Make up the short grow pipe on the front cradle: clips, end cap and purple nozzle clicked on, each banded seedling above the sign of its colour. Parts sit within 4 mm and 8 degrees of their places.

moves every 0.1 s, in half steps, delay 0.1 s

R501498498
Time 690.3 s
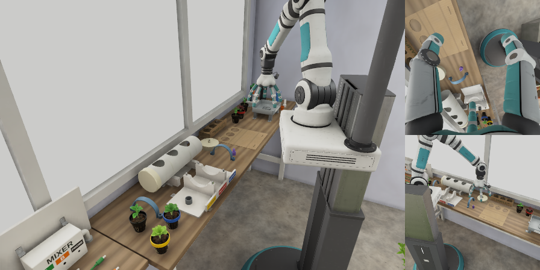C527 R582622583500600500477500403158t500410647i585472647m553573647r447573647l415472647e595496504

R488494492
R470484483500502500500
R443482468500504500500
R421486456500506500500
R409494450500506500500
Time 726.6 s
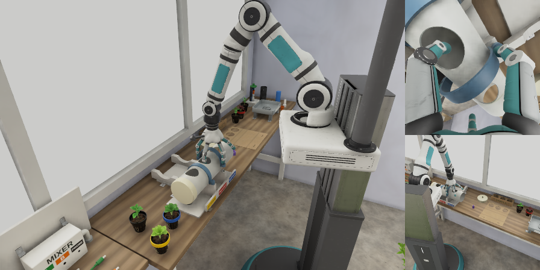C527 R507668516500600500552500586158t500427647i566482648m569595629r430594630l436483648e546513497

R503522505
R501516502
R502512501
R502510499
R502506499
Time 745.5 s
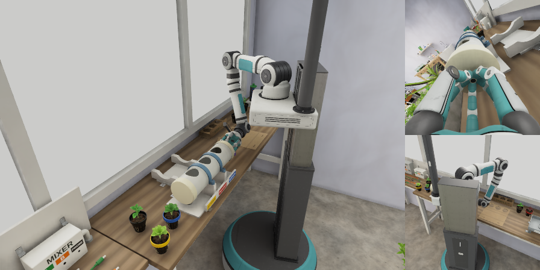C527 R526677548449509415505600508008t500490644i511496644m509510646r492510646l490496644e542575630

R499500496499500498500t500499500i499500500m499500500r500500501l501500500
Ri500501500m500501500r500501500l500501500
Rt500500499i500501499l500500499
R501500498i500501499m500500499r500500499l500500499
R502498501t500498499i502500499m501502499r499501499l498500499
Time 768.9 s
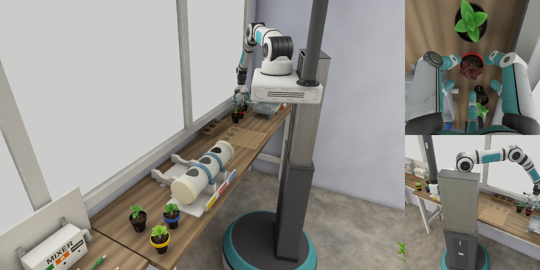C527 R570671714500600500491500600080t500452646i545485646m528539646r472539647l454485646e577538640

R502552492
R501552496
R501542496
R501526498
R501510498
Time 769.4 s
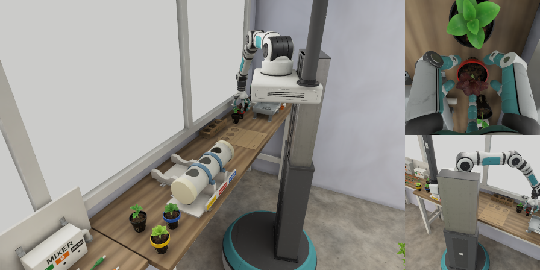C527 R570684713500600500491500600080t500452646i545485646m528539646r472539647l454485646e577550641

hold
hold
Rt500501500i499501500m499499500r501498500l501500500
Rt500505500i495502500m497496500r503496500l504501500
Rt500508500i492503500m495493500r505493500l508503500
Rt500510500i490503500m494491500r506492500l510503500
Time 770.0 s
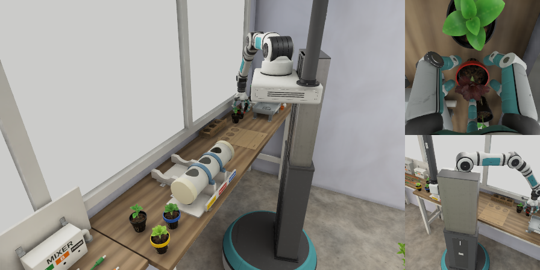C527 R570685713500600500491500600075t500455646i543486647m527537646r473537647l456485646e577550641

Rt500504500i495501500m497496500r503496500l504501500
Rt500500501i499500500m499500500r501499500l499500500
Rt500503499i495502498m497496498r504495498l504502499
Rt500507498i490503497m494492497r507491497l510503498
hold
hold
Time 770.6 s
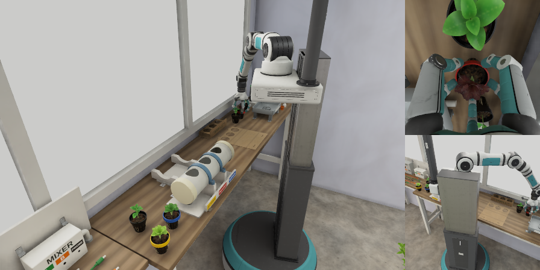C527 R570685713500600500491500600065t500460647i538488646m524532646r476533647l461487646e577550641

R501474498r506492497l508503498
R501446498
R499416496500502500500
R497402489500504500500
R489394480
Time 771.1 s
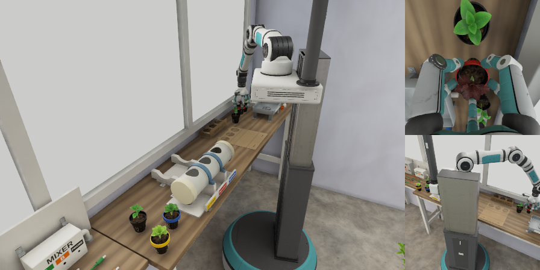C527 R569669712500600500493500600064t500460647i538488646m524532646r476533647l461487647e577535639

R483396466500504500500
R476402449
R467412436498504499500
R462426424498504501500
R460438417498504501500
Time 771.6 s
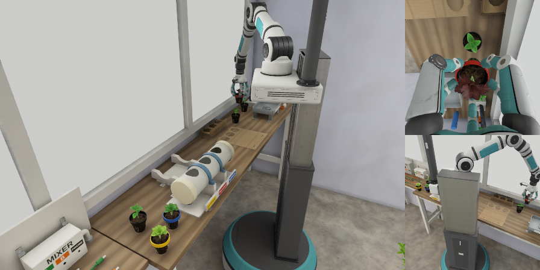C527 R562645698500600501496499600064t500460647i538488646m524532646r476533647l461487647e573508629

R458446410500504500500
R457452408500504500500
R455458405498504499500
R456464403498504499500r505492497
R456468401498504499500
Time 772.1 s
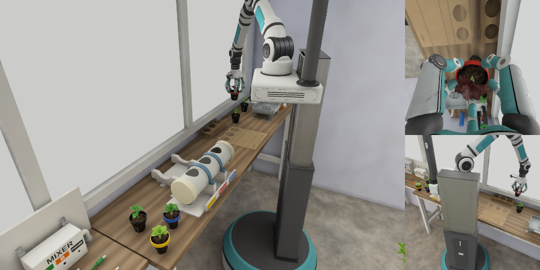C527 R550633674500600501500499600064t500460647i538488646m524532646r476533647l461487647e567489614

R456470401499504502500
R455472399499504502500
R455474399
R457478400498504499500
R457480400
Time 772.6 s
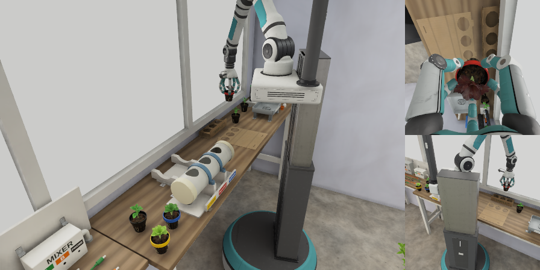C527 R538626647500600501504499600064t500460647i538488646m524532646r476533647l461487647e563478597

R457482398498504501500
R457484398499504502500m495494498l509502497
R457486398499504502500
R457486398498504499500
R459488398498504499500
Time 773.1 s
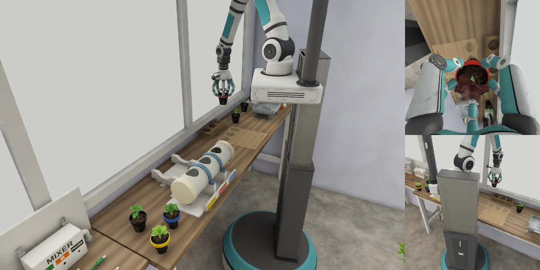C527 R526622619500600501507499600064t500460647i538488646m524532646r476533646l461487646e559471581

R459490398
R459492398499504502500
R462492397
R462494397498504501500
R462496397498504501500
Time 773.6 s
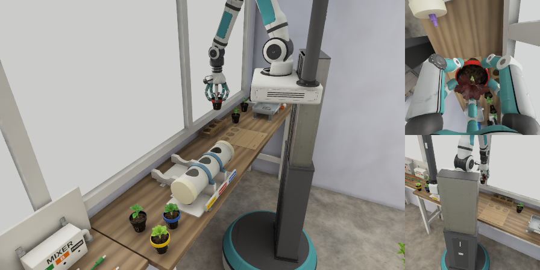C527 R515620591500600501511499599064t500460647i538488646m524532646r476533646l461487646e557468568

R462498397498504501500
R464498395
R464500395498504501500
R466500396
R467502394498504501500
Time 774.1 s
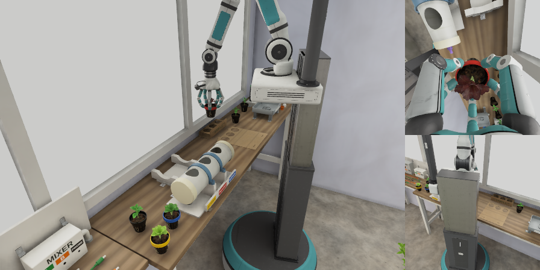C527 R506621565500600501514499599064t500460647i538488646m524532646r476533646l461487646e554468559

R469506395
R471510395498504499500
R475510394
R478514393498504501500
R479518394t500507498i492503498m496493499r505492498l508503498
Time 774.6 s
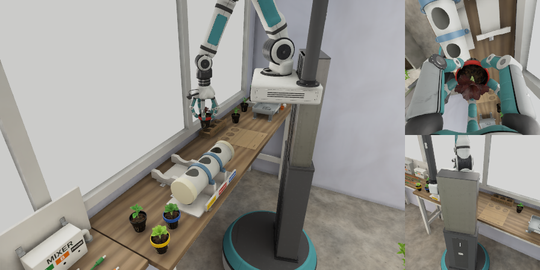C527 R498623536500600501517499599064t500460647i538488646m524532646r476533646l461487646e548471547

R483524395498504501500
R490530395
R497540399498504499500
R504550409
R510560432498502501500
